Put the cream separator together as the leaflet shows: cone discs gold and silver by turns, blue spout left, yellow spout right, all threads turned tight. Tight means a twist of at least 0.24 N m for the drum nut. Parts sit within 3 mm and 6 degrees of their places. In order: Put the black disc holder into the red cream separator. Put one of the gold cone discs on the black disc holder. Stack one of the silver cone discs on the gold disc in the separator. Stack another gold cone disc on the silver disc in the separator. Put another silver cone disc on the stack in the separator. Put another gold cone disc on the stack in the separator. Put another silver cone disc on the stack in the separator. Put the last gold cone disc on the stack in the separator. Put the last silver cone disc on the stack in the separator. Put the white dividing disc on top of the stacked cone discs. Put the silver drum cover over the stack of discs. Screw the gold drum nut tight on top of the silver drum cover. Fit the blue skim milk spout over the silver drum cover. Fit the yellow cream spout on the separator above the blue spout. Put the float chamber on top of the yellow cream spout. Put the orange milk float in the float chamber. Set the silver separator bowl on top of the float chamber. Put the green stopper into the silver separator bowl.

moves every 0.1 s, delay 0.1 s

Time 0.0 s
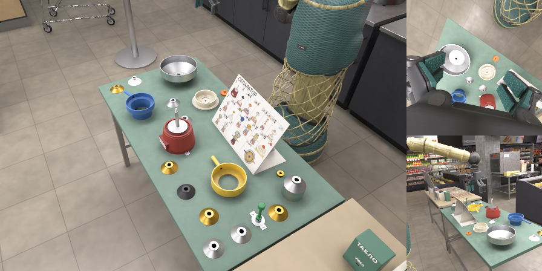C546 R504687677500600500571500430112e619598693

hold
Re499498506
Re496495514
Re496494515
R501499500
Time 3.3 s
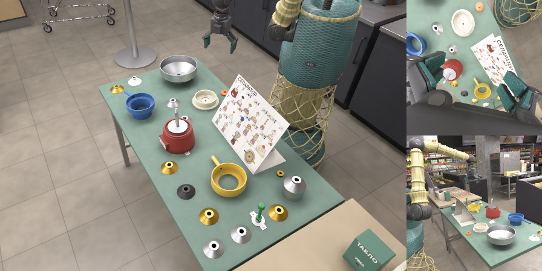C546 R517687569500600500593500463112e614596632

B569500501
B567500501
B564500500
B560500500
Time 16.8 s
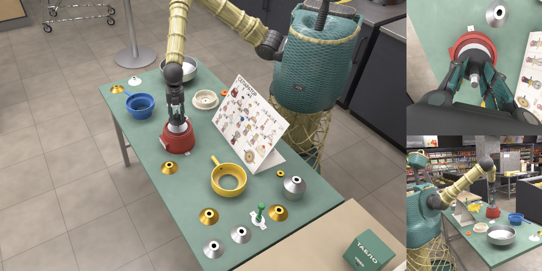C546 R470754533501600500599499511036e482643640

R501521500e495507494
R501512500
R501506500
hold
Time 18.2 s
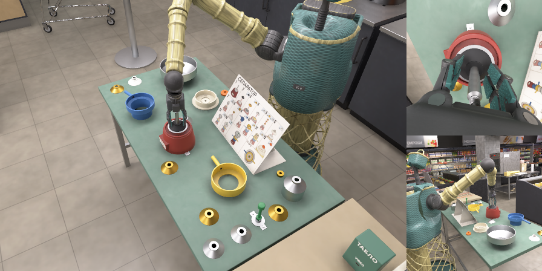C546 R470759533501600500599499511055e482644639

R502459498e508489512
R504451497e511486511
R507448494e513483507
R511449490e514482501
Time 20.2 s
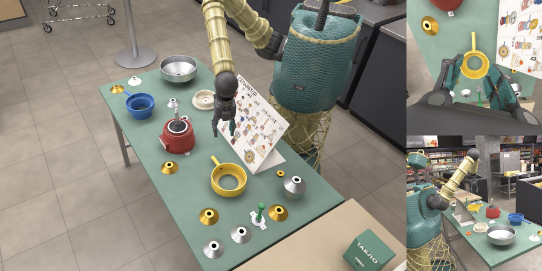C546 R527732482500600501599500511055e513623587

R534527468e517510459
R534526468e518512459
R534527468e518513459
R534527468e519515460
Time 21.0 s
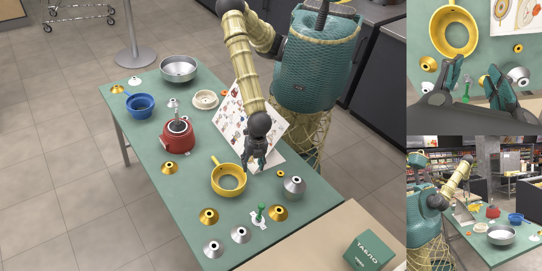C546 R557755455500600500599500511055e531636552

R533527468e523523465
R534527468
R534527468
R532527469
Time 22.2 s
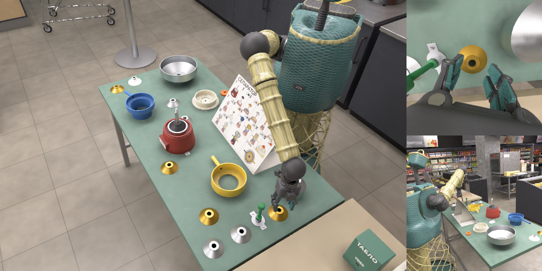C546 R584781430500600500599500511055e551658526

hold
hold
R499504500
R498507501
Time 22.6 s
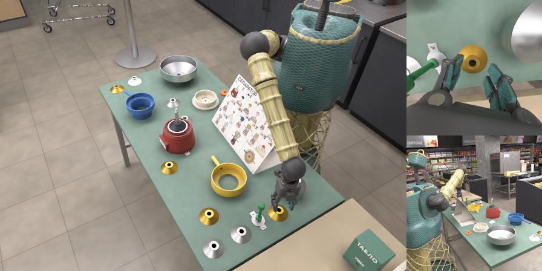C546 R584781430500600500599500511055e551658525

R497509501
R497508501
R497508501
R498509501
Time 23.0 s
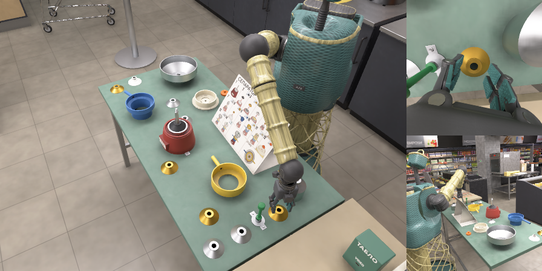C546 R582785430500600500599500511055e550660525

R499511500
R500512500
R501509500
R501505500
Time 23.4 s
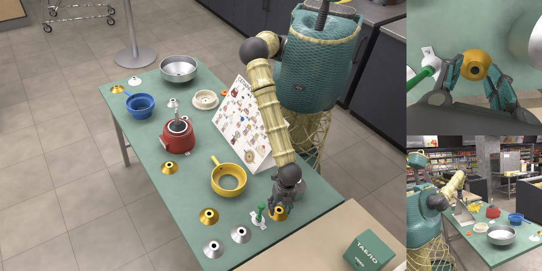C546 R582790430500600500599500511055e551662523

R500502500
hold
R500500500500500500474
hold
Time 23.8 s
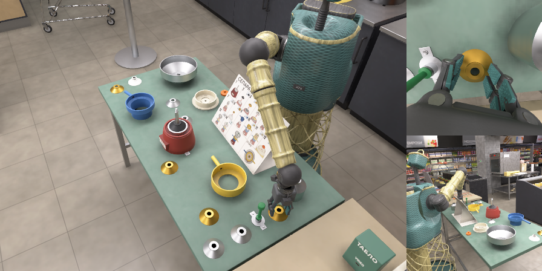C546 R582791430500600500599500511054e551663523

hold
hold
hold
hold
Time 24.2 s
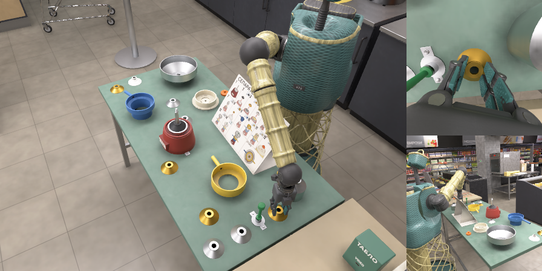C546 R582790430500600500599500511037e551662523

R500501500
R499492501
R497481503e494490507
R490468510e488479515
R482463518e483472523
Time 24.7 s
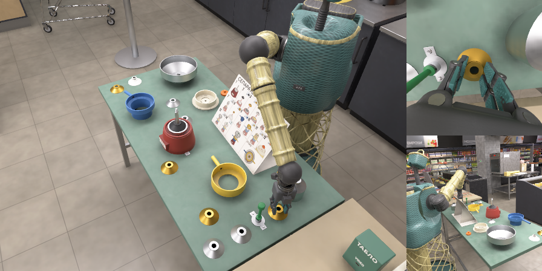C546 R581785431500600499599500511037e548657527

R473466526e477470528
R467474532e473473531
R463479535e472475532
R462481536e472478533
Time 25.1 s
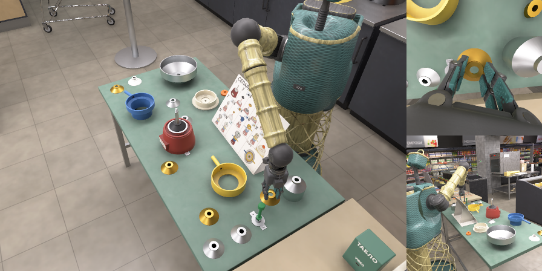C546 R569771443500600499599500511037e538645540

R462482536e473479534
R462482536e474481535
R462482535e475482536
R462481536e475484538
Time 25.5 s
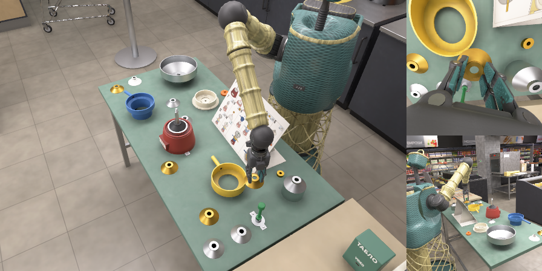C546 R552764458500600499599500511037e526636556

R462481536e476485539
R462482536e476487540
R463482535e477489540
R463482536e479490541
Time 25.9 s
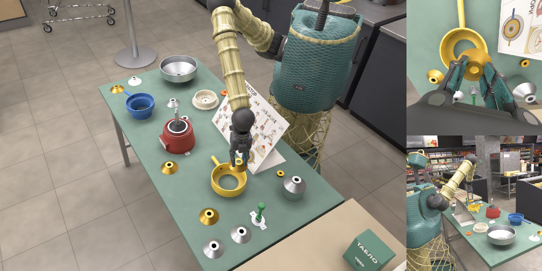C546 R536756473501600499599499511037e515630573

R462481536e480491542
R462481536e480493543
R462482535e481495543
R461482535501500501500e483496544
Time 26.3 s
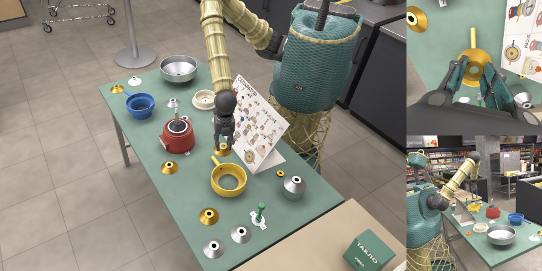C546 R520748488501600499599499511037e506627592

R462482536e485498544
R462481536e486499545
R462481536e487500544
R462482535e487502544
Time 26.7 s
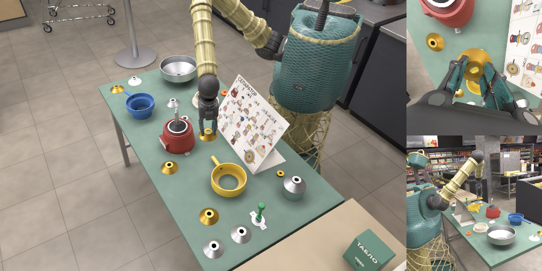C546 R503740503500600499599500511037e499626612

R462482536e489503543
R462482536e491504543
R463481535e492506542
R463482535e493507540
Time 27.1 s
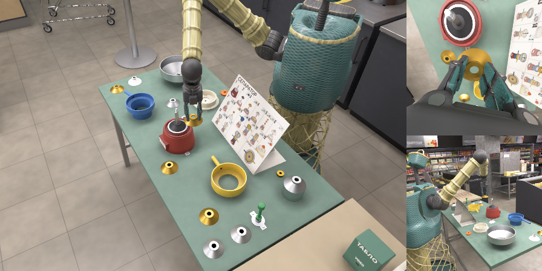C546 R487732518501600499599500511037e494629632

R463487535e493508537
R466494532e493510532
R477504521
R490511509
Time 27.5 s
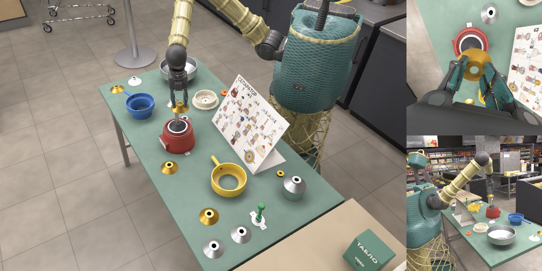C546 R472728532501600499599499511037e490633645

R497511502
R499506500
hold
hold
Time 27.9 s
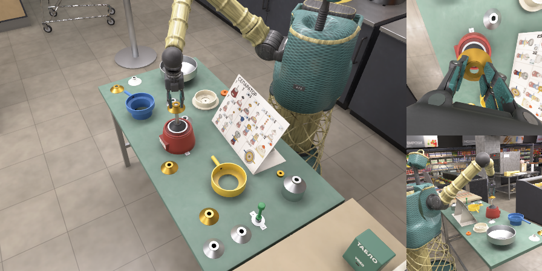C546 R470732533500600500599500511037e490634644

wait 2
R501499500
hold
R502499500
hold
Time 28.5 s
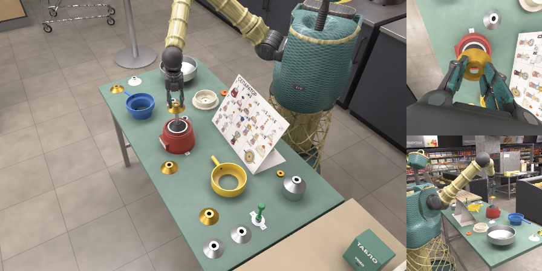C546 R470732533500600500599500511037e490634645

R501499500
hold
hold
R501508499
R501517499
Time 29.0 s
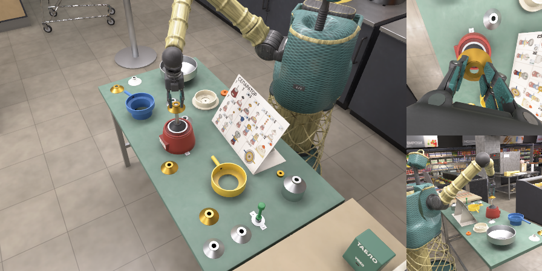C546 R470732533500600500599500511037e490634644

R500524499
R500527500e492509494
R501529500e491511494
R501529500e492509493
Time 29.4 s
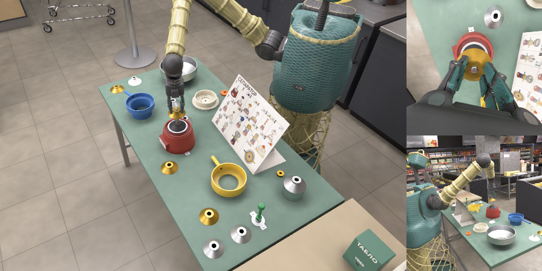C546 R470743533500600500599500511037e487637641

R501528500e493508491
R501527500e494508492
R501524500e495507493
R501518500e496506494
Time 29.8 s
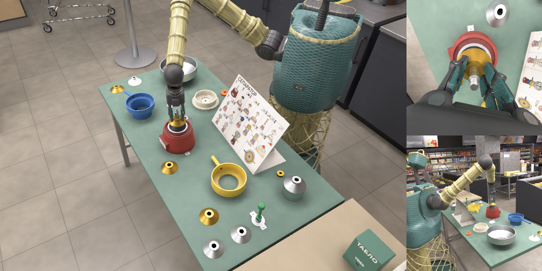C546 R470755533500600500599500511037e484640637

R501511500
R501505500
hold
hold
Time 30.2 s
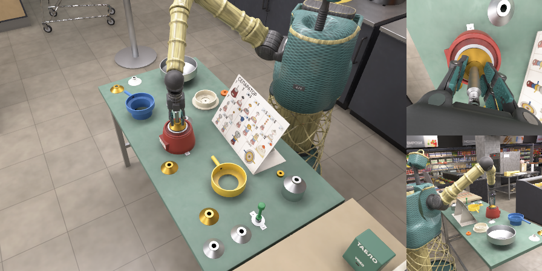C546 R470759533500600500599500511037e483641636

R500500500
hold
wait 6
R500500500500500500517
hold
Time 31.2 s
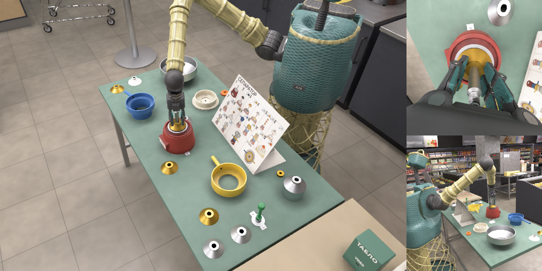C546 R470759533500600500599500511037e483641636

hold
R501499500
R501497500
R501489500
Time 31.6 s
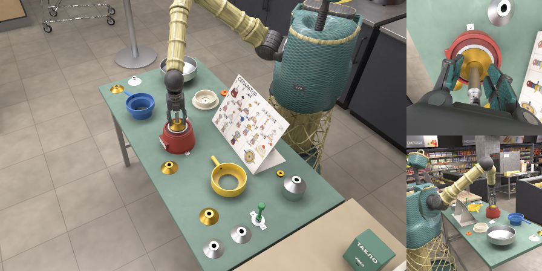C546 R470759533500600500599500511054e483641636

R501478499
R502465498500499500500e508490510
R503455496e509488511
R505451492500498500500e511487507
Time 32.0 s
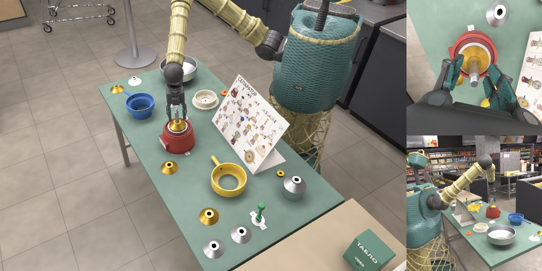C546 R471745532500600500599500512054e487637640

R508451486500496500500e512485499
R513455478501495500500e512486489
R516461471501495500500e511486480
R519472463500495500500e510488470
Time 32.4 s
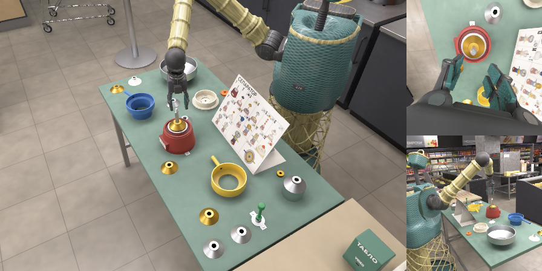C546 R476726524500600500598500518054e492631637

R522482457500496500500e510490462
R525493455500496500500e509494457
R525501454500495500500e508497455
R525508454499495500500e507500454
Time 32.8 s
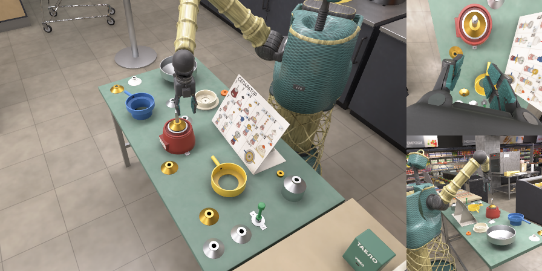C546 R486722505500600501597500525054e496628619

R524513455499495500500e507503454
R524516456499495500500e507506455
R524518456499495500500
R523521457499495500500
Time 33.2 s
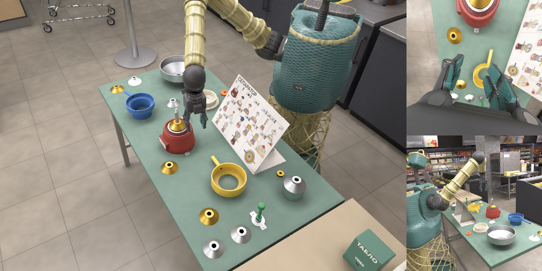C546 R496728486500600501595500532054e500630599

R523523458499495500500
R523524458499495500500
R522524458499495500500e508518457
R521525459499495500500
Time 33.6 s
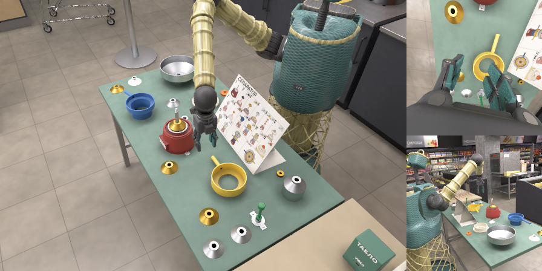C546 R507737468500600501592500539054e505635579

R521526459499496500500
R522526459499496500500
R522526459499495500500
R521526460499495500500e513526461
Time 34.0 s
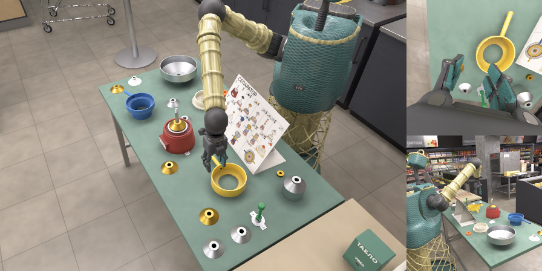C546 R516748450500600501589500546054e511644561

R521526460499495500500e514528461
R521526459499495500500e516529462
R521526459499495500500e518530462
R522526459499495500500e520532463
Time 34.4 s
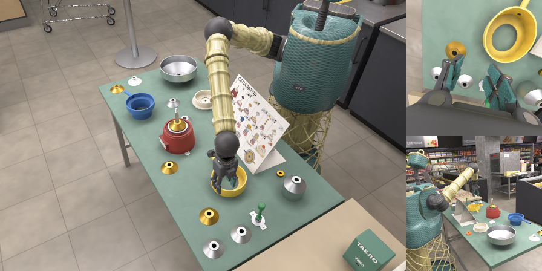C546 R526759433501600501585499552054e519657544

R521526459499496501500e522534464
R521526459499496501500
R521526459499496500500
R520526462499497500500
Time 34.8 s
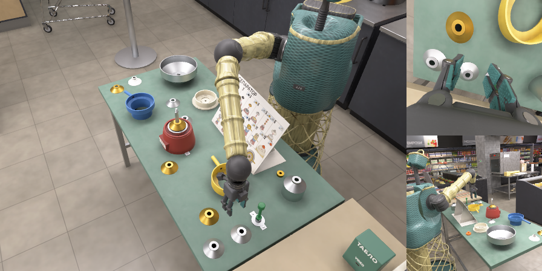C546 R536770415501600501582499558054e530673528

R517526467499498501500
R510522479
R504517491
R499510497
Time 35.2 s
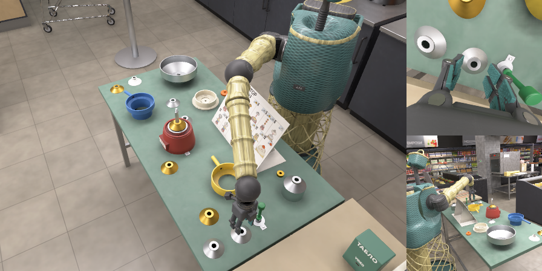C546 R541779405500600501581499559054e538686520

R499505499
R500502499
hold
hold
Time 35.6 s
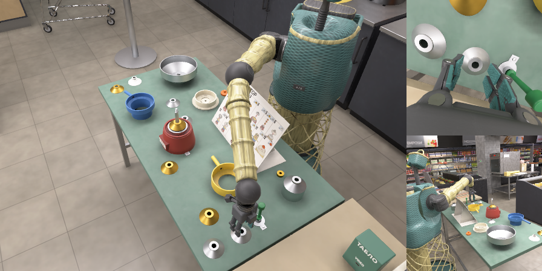C546 R541781405500600500580500559054e538686519

hold
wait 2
R499500501
hold
hold
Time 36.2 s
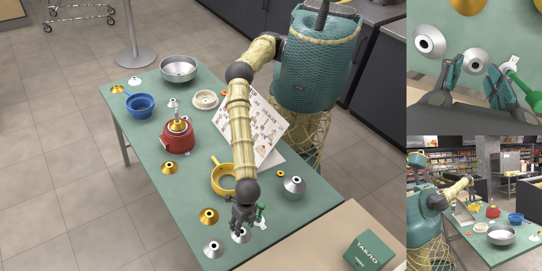C546 R541781405500600500581500559054e538686520

hold
R501505500
R502510500
R502512501
R502511501
